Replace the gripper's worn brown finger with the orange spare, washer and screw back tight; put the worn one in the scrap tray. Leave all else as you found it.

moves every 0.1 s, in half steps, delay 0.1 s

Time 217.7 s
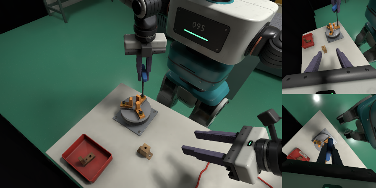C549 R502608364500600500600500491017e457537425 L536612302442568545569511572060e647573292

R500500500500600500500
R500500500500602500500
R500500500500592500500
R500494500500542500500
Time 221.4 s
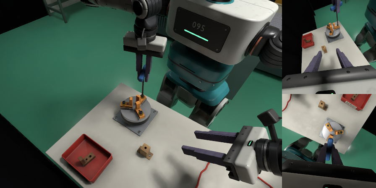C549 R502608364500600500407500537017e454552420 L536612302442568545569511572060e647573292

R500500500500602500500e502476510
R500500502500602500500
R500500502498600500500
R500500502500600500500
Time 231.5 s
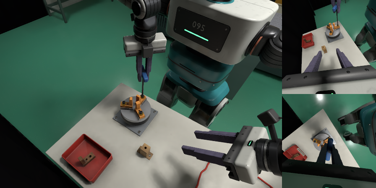C549 R502609364500600500598500520017e457539424 L536612302442568545569511572060e647573292

R500500500500530500500
R500500500500530500500
R500500500500530500500
R500500500500532500500
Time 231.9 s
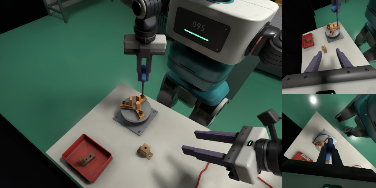C549 R502609364500600500600500497017e457537425 L536612302442568545569511572060e647573292

R500500500500532500500
R500500500500530500500
R500500500500530500500
R500500500498532500500e507486505
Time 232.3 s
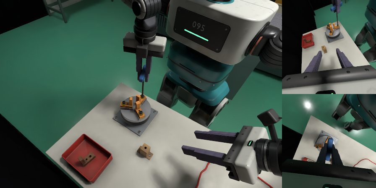C549 R502609364500600500596500471017e458536425 L536612302442568545569511572060e647573292

R500500500498532500500
R500500500500532500500
R500500500500532500500
R500500500498524500500
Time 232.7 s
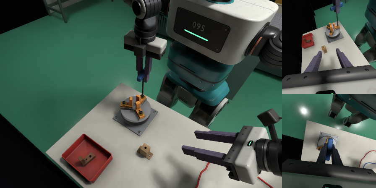C549 R502609364500600500586500450017e459533426 L536612302442568545569511572060e647573292

R500500500498518500500
R500500500500514500500
R500500500500514500500
R500500500498514500500
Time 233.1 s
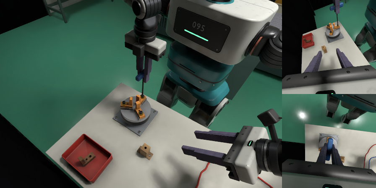C549 R502609364500600500580500440017e459533426 L536612302442568545569511572060e647573292

R500500500500516500500
R500500500500522500500
R502500500498528500500
R500500500500526500500
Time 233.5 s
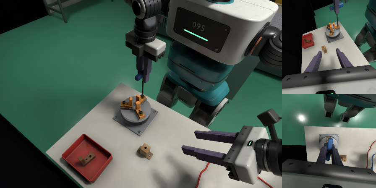C549 R502609364500600500574500433017e460532426 L536612302442568545569511572060e647573292

R500500500500518500500
R500500500500516500500
R500500500500516500500
R500500500500514500500
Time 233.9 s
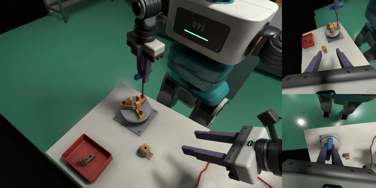C549 R502609364500600500565500424017e460531426 L536612302442568545569511572060e647573292

R502500500500516500500
R502500500500516500500
R500500500500516500500
R500500500500516500500
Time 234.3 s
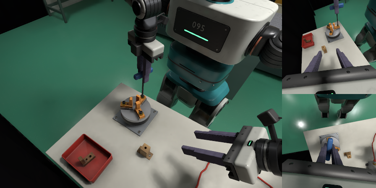C549 R502609364500600500559500419017e461531426 L536612302442568545569511572060e647573292

R500500500500516500500
R502500500500516500500
R502500500500516500500
R502500500500516500500
